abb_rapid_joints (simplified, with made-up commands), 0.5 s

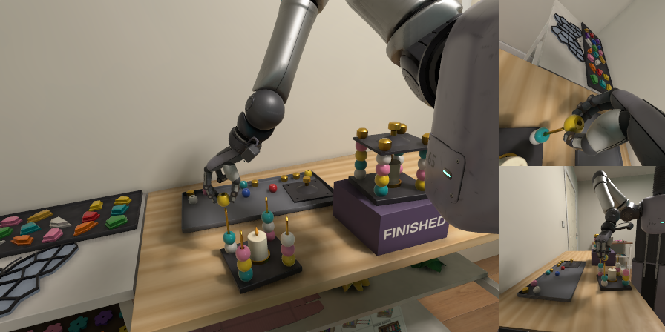R joints 147 33 6 134 39 35 -57, 437 -191 970, 0 0 -100, 99 -14 0, 21, tips 13 22 104, 21 57 105, 5 56 105, -9 37 47. Torso joints 832. Base. Camera 255 316 1239, 22 -91 -36, -98 -20 -9
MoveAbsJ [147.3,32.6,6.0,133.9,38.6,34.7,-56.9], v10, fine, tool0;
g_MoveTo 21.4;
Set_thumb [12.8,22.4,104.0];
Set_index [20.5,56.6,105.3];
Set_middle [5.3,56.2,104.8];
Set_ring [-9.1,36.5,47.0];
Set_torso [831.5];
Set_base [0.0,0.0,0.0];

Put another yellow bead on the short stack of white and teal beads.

MoveAbsJ [134.5,36.6,9.7,130.7,28.4,40.8,-52.0], v150, fine, tool0;
g_MoveTo 5.9;
Set_thumb [13.6,30.6,102.0];
Set_index [19.8,51.4,104.0];
Set_middle [5.2,52.8,103.5];
Set_ring [-9.1,36.6,47.0];
Set_base [0.0,0.1,0.0];
